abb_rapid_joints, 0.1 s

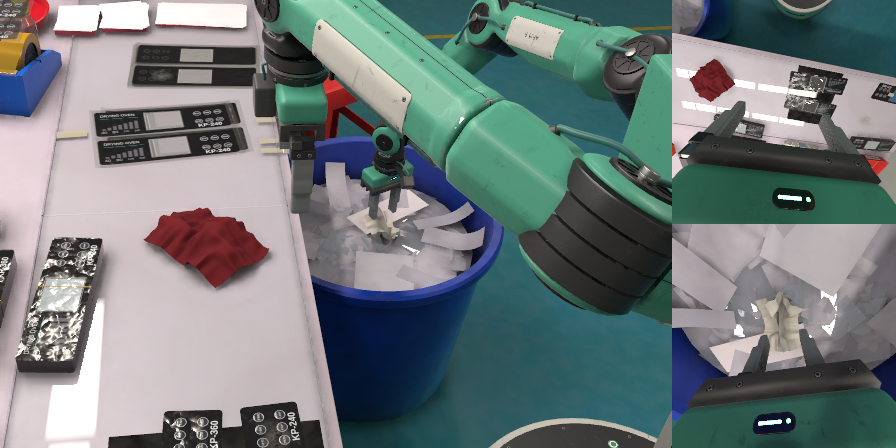R joints 47 73 -117 57 133 -29 27, 302 -761 461, 0 0 -100, 91 41 0, 44. L joints 119 8 -98 70 -62 97 -119, 617 -28 1120, 0 0 -100, 0 100 0, 110. Torso joints 526. Camera 725 739 1679, -16 -76 -63, -99 15 7
T_ROB_R: MoveAbsJ [47.3,73.4,-117.4,57.4,132.9,-28.5,27.4], vmax, fine, tool0;
T_ROB_R: g_MoveTo 44.5;
T_ROB_L: MoveAbsJ [119.2,8.1,-98.1,69.5,-61.7,96.7,-119.0], vmax, fine, tool0;
T_ROB_L: g_MoveTo 110.0;
Set_torso [526.1];

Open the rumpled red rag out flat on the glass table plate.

T_ROB_R: MoveAbsJ [53.7,78.6,-119.5,64.3,124.2,-30.0,33.9], vmax, fine, tool0;
T_ROB_L: MoveAbsJ [119.2,8.2,-98.1,69.6,-61.7,96.7,-119.0], vmax, fine, tool0;
